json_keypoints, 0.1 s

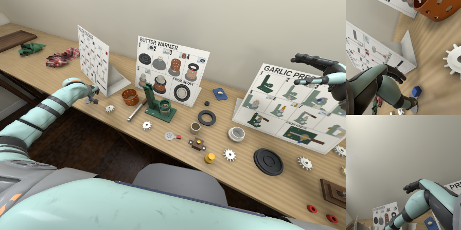R 410 -260 1270, 26 96 -10, 96 -25 11, 81, tips 13 -10 103, 18 89 104, 3 90 105. L 465 570 949, -2 47 -88, -100 -5 0, 46, tips 12 -10 104, 18 -68 105, 3 -68 105. Base. Camera 84 14 1457, 55 11 -83, 19 -98 -1
{"right": {"points": [378.6, -375.4, 1281.5, 361.5, -247.6, 1264.3, 458.3, -272.7, 1275.6], "thumb": [12.6, -10.3, 103.3], "index": [17.8, 89.0, 104.3], "middle": [3.4, 89.6, 105.3]}, "left": {"points": [467.0, 513.9, 1055.4, 431.7, 568.3, 949.2, 497.4, 571.4, 949.4], "thumb": [12.4, -9.9, 104.5], "index": [17.8, -68.1, 105.4], "middle": [3.4, -68.4, 105.3]}, "base": [0.0, 0.0, 0.000]}

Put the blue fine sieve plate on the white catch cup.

{"right": {"points": [378.6, -375.3, 1281.5, 361.5, -247.4, 1264.4, 458.2, -272.6, 1275.7]}, "left": {"points": [467.4, 523.0, 1036.5, 435.3, 577.7, 930.4, 494.6, 580.6, 930.5], "thumb": [12.4, -10.9, 104.5], "index": [17.8, -67.1, 105.4], "middle": [3.4, -67.4, 105.3]}}
